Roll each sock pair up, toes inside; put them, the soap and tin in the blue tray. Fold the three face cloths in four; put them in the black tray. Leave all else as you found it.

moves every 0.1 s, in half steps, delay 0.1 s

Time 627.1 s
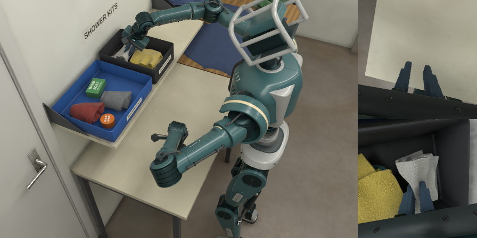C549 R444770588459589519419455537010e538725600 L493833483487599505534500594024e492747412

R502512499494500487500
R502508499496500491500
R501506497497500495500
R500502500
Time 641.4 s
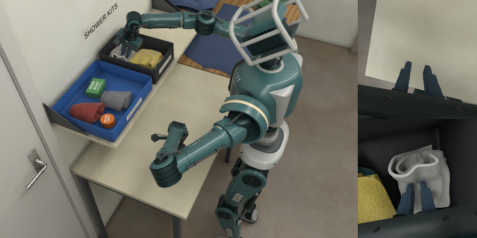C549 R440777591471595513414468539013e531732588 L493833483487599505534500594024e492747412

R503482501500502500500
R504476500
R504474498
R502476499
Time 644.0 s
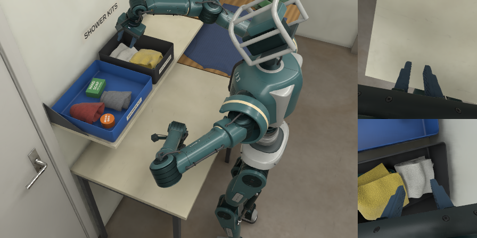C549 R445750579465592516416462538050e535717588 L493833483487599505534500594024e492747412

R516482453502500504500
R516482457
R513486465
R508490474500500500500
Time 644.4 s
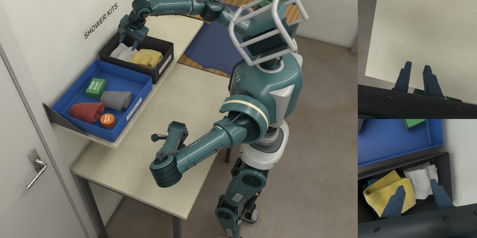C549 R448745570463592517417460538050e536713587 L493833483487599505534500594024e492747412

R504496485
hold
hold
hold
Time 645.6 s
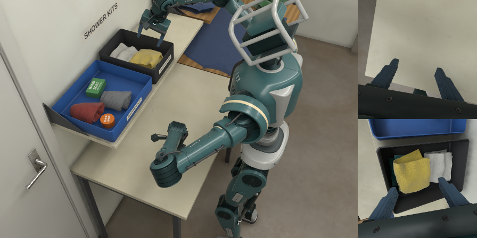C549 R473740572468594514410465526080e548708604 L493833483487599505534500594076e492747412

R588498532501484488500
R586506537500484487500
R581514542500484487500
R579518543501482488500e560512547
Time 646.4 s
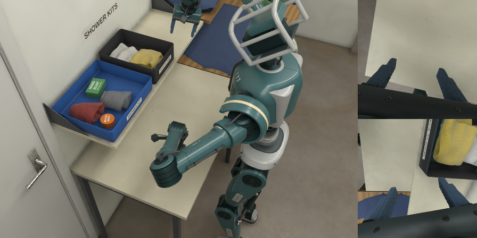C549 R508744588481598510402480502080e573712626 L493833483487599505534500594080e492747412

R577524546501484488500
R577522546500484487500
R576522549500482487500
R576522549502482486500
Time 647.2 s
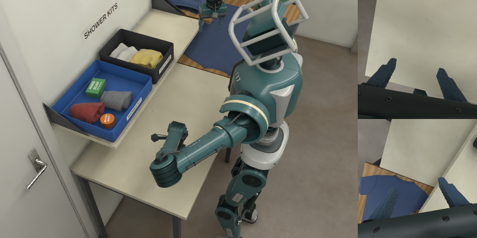C549 R539754608495600508403497477080e602726637 L493833483487599505534500594080e492747412

R522506514
R507502506
R500500500499500498500
hold
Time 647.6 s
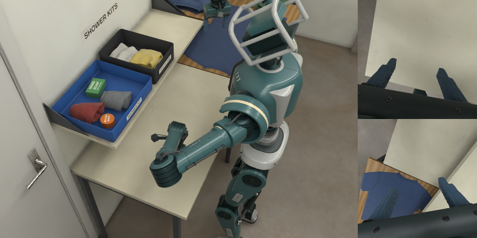C549 R544755611497600509403499474080e608728638 L493833483487599505534500594080e492747412

hold
hold
hold
hold
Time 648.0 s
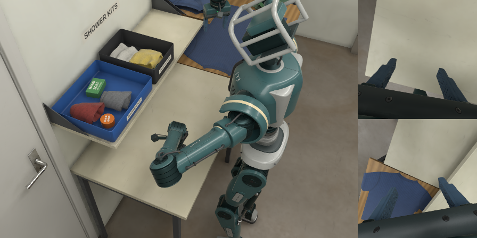C549 R544755611498600508404500474080e607728638 L493833483487599505534500594080e492747412

hold
hold
hold
hold
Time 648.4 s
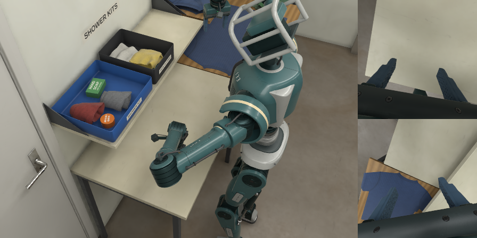C549 R544755611498600508404500474080e607728638 L493833483487599505534500594080e492747412

done
